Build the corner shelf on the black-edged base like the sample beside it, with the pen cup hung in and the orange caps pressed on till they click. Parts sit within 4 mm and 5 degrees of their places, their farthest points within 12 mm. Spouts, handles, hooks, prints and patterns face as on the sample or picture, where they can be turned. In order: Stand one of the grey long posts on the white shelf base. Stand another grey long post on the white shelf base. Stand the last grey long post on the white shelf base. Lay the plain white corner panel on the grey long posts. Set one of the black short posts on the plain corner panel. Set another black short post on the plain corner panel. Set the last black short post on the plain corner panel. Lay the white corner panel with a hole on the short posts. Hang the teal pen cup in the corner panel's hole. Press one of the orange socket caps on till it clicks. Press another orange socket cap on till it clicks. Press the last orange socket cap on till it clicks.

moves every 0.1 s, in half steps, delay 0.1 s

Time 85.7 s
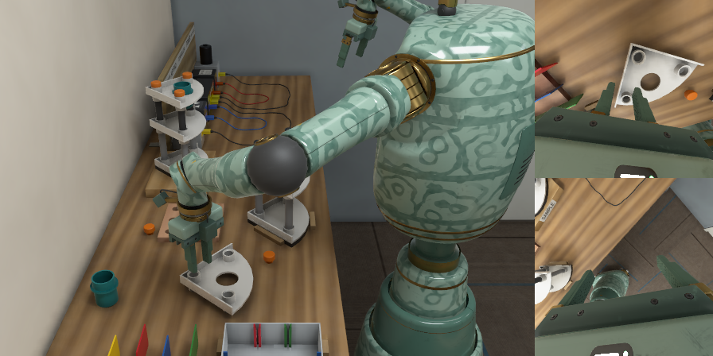C529 R558628668478596515557500582110e630610678 L462686496500600501565499576032e502599445

hold
hold
L500508500
L498520502
L496538504
L496554506500502500500
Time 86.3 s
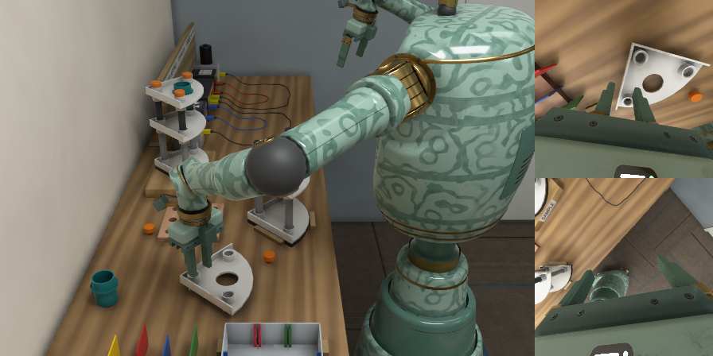C529 R558628668478596515557500582110e630610678 L461689496500600500566500576032e502600446

L498558504
L500554502
L500540500
L500526500
L500512500
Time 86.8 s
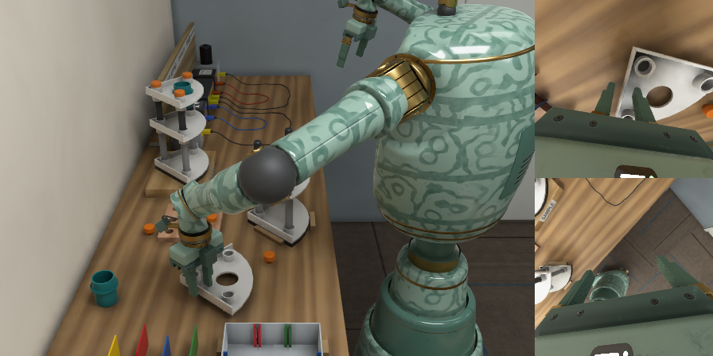C529 R558628668478596515557500582110e630610678 L461703497500600500566500575032e498607451

hold
hold
L500498500500500500468
hold
hold
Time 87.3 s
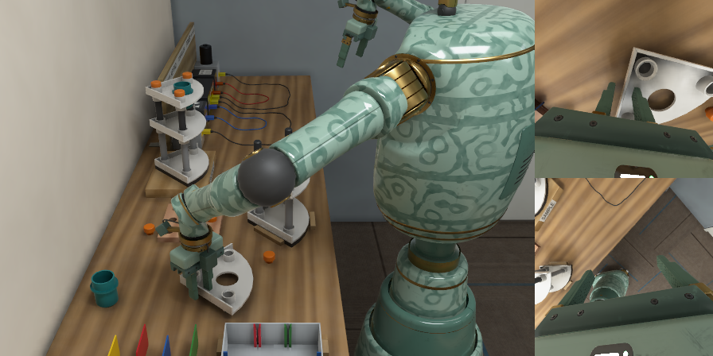C529 R558628668478596515557500582110e630610678 L461704497500600500566500575017e498607451

hold
hold
hold
L500484500
L500466500
L500436502
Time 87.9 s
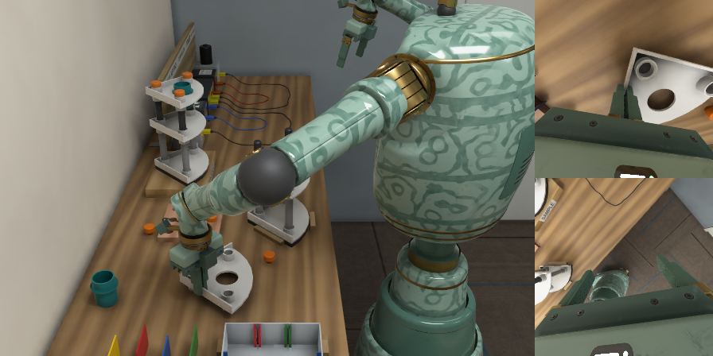C529 R558628668478596515557500582110e630610678 L460701497500600500566500575003e499606450

L502408502
L502390500502502500500
L502386500
L502386504
L505386510500500498500
